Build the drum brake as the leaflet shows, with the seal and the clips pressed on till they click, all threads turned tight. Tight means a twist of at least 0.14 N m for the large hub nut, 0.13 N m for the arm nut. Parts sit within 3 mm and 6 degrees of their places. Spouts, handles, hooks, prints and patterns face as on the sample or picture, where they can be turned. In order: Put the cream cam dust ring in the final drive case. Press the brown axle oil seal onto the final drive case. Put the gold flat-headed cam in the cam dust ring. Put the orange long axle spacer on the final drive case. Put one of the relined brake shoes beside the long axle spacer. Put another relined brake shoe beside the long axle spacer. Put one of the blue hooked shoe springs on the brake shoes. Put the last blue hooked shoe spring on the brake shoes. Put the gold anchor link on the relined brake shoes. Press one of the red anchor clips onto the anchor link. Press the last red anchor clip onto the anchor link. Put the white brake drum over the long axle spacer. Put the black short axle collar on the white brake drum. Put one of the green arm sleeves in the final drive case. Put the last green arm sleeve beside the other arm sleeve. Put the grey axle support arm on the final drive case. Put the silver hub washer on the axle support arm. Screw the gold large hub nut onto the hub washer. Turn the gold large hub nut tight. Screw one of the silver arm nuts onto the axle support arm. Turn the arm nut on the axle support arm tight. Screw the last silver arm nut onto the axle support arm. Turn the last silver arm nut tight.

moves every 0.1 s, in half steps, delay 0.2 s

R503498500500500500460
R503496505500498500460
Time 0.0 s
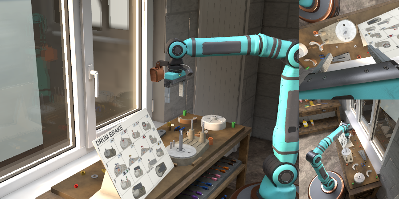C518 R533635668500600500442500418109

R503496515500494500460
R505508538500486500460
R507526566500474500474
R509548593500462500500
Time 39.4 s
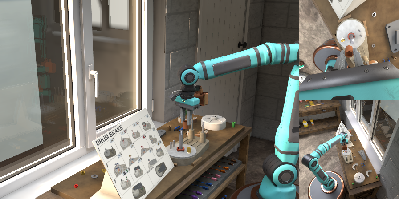C518 R544665667500600500431500572025

hold
hold
R501500501
R501502501
R503508500
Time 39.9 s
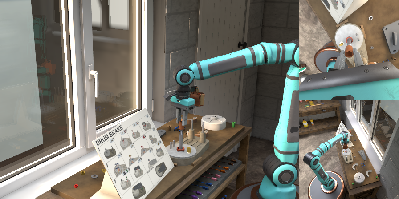C518 R541665667500600499432500573025

R503514500
R503524500
R501534501
R501546501
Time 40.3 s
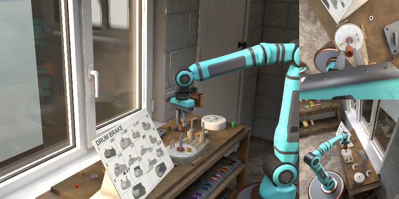C518 R541667667500600499432500573025

R503556500
R503566500
R503574500
R503578500
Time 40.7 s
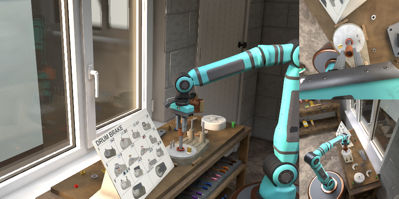C518 R541676667500600499432500573025

R503574500
R503564500
R503550500
R501536501
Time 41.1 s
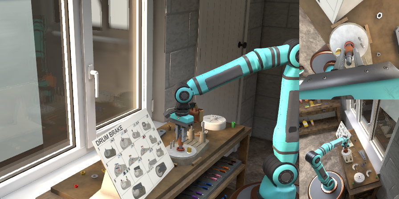C518 R541688667500600499432500573025

R501526501
R503520500
R503516500
R503512500
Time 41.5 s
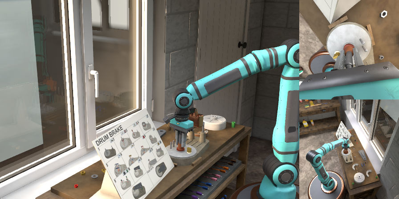C518 R541693667500600499432500573025

R503510500501500499500
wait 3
R503508500
R503504500
R503502500
R503500500
R503498500
R503498500500500500510
R503498500500500500509
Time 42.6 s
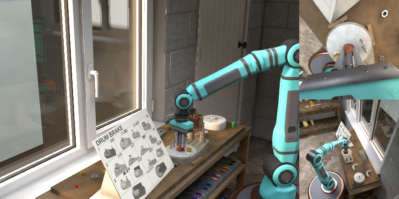C518 R541693667500600500432500573025

hold
hold
R501494501
R501478501
R501456501
